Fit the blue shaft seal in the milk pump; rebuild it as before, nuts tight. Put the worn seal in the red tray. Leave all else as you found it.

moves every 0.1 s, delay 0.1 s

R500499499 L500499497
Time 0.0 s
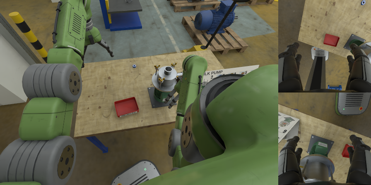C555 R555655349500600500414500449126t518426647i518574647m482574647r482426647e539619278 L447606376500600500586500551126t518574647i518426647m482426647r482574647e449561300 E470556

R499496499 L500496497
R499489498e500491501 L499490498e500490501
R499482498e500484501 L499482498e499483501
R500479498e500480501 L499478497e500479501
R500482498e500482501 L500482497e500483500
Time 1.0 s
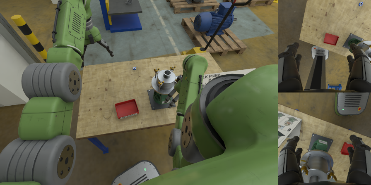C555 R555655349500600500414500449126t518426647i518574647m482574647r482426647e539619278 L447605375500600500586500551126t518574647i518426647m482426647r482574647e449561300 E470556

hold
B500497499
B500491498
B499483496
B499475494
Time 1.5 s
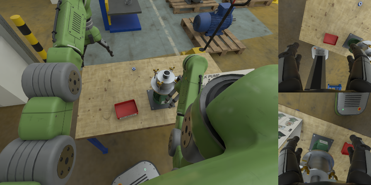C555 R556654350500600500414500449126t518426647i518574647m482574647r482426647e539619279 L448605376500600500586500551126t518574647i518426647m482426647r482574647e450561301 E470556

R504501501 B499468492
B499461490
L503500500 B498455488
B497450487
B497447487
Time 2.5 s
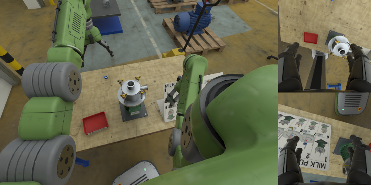C555 R555655349500600500414500449126t518426647i518574647m482574647r482426647e536619277 L447605375500600500586500551126t518574647i518426647m482426647r482574647e446561298 E470556

B497443486
B498446486
B498450487
B498455488
B498461490
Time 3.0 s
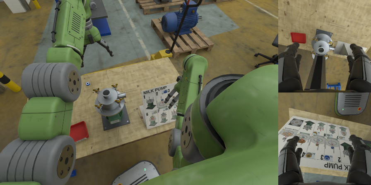C555 R554655349500600500414500449126t518426647i518574647m482574647r482426647e538619278 L447605375500600500586500551126t518574647i518426647m482426647r482574647e448561300 E470556

B499467492
B499474494
B500482496
B500490497
hold
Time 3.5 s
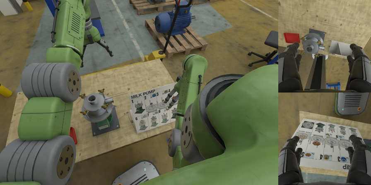C556 R554655349500600500414500449126t518426647i518574647m482574647r482426647e537619277 L446605375500600500586501551126t518574647i518426647m482426647r482574647e447561299 E470556

hold
hold
hold
hold
hold
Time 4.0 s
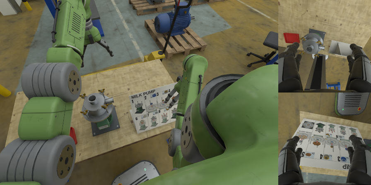C555 R555654349500600500414500449126t518426647i518574647m482574647r482426647e539619279 L447605376500600500586500551126t518574647i518426647m482426647r482574647e450561301 E470556

hold
hold
hold
E501500
E517500
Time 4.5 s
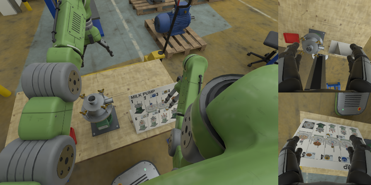C555 R555655349500600500414500449126t518426647i518574647m482574647r482426647e539619278 L447605375500600500586500551126t518574647i518426647m482426647r482574647e449561300 E470556

E545500
L501499498 E579500
E605501
E612501
E599501
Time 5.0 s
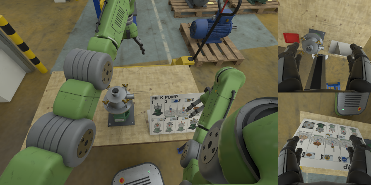C556 R588655326500600500402500479126t518426647i518574647m482574647r482426647e551619264 L495605385500600500598500521126t518574647i518426647m482426647r482574647e473561313 E489556

E567500
hold
hold
hold
hold
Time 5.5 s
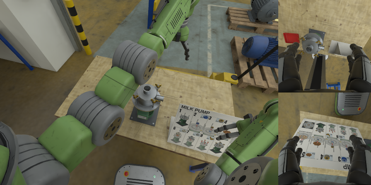C556 R611654297500600500400500509126t518426647i518574647m482574647r482426647e557619248 L538605380500600500600500492126t518574647i518426647m482426647r482574647e497561318 E505556

hold
R499499499
Rt500502500i500499500m500499500r500501500 L497500498t500498500i500502500m500502500r500498500
R495495508500503500500t500507500i500493500m500493500r500507500 L491504494500494500500t500493500i500507500m500507500r500493500
R491491519500508500500t500512500i500488500m500488500r500512500e505491508 L482510488500485500500t500488500i500512500m500512500r500488500
R487486529500511500500t500511500i500489500m500489500r500511500 L473517483500478500500t500489500i500511500m500511500r500489500
R484484534500513500500t500509499i500490499m500490499r500510499 L468519480500474500500t500491500i500511500m500511500r500489500
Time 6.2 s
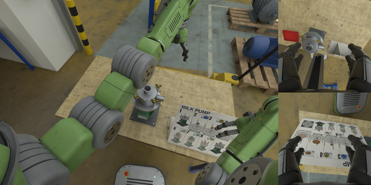C556 R610653300500600500401500514117t518433647i518566647m482566647r482434647e558617250 L536607378500600500600500501117t518567647i518433647m482433647r482567647e494566316 E506556

R482483538501515499500t500506500i500489500m500489500r500511500e506496512 L465522478499472500500t500494500i500511500m500511500r500489500e477529479
R480482540501516499500t500504500i500489500m500489500r500511500 L464522477499470501500t500495500i500511500m500511500r500489500
R477481541500518500500t500505500i500488500m500488500r500512500 L463524476499469501500t500495500i500511500m500511500r500489500
R475482540500519501500t500507500i500489500m500489500r500511500 L463524476499468501500t500494500i500511500m500511500r500489500
R471485539501520500500t500508500i500489500m500489500r500511500 L463524476499468501500t500492500i500511500m500511500r500489500
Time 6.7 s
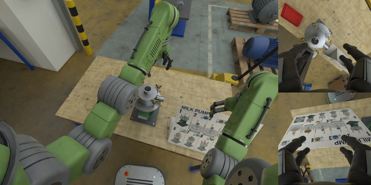C556 R601646320500600499409501541089t518445647i518550647m482550647r482450647e562610260 L519619367501600501587499550089t518555647i518450647m482450647r482550647e483583304 E506556

R467487537502521500500t500509500i500488500m500488500r500512500 L463524476499468501500t500491500i500512500m500512500r500488500
R463489534502523500500t500509500i500488500m500488500r500512500 L464524477499469500500t500491500i500512500m500512500r500488500
R461490532501523500500t500509500i500488500m500488500r500512500 L466523479499471500500t500491500i500512500m500512500r500488500
R458492530501524500500t500509500i500488500m500488500r500512500 L471522482499476501500t500492500i500512500m500512500r500488500
R457493529501524500500t500511500i500487500m500487500r500512500 L477522486499481501500t500489500i500513500m500513500r500488500
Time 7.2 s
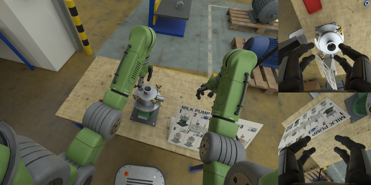C556 R583639340501600499431501573058t518458647i518532647m482532647r482468647e560604272 L501631356501600501547498588059t518542647i518467647m482467647r482533647e470598290 E506556

R457495527501524500500t500512500i500488500m500488500r500512500 L485521491499487501500t500488500i500512500m500512500r500488500
R456496526501524501500t500512500i500494500m500494500r500506500 L491519494499493500500t500488500i500506500m500506500r500494500
R455497525501524501500t500512500i500496500m500496500r500505500 L496512497499497500500t500487500i500505500m500505500r500495500
R454497523501525500500t500503499i500495498m500495498r500505498 Lt500497499i500505498m500505498r500495498
R454498522501525500500t500513495i500478491m500478491r500522491 Lt500487495i500522491m500522491r500478491
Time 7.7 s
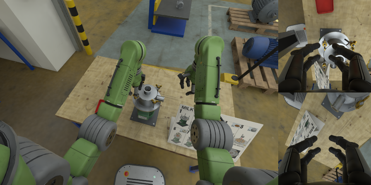C556 R563637353501600499465501593029t518474647i518519647m482519647r482481647e554602283 L494641352500600501528499596030t518526647i518481647m482481647r482519647e466607285 E506556

R454498522501524501500t500504500i500499500m500499500r500501500 Lt500496500i500501500m500501500r500499500
R457498521501523501500t500502501i500505502m500505502r500495502 L499499498t500490497i500510496m500510496r500490496
R460498519501521500500t500497502i500507503m500506503r500494503 Lt500504502i500489504m500490504r500510504
R466501516501518500500t500500501i500505502m500505502r500495502 Lt500501502
R472504513501515501500m500502501r500498501 Lt500503502
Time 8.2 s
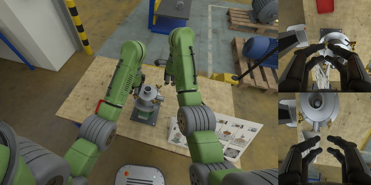C556 R538636366501600499511501599017t518482646i518515646m482515646r482485646e545601294 L494641351500600500528500596006t518514644i518492643m482492643r482508643e467606284 E506556

R481509508501510501500
R489513504502506501500i500501500m500501500r500499500
R496511501501503500500
R500504499501501500500
hold
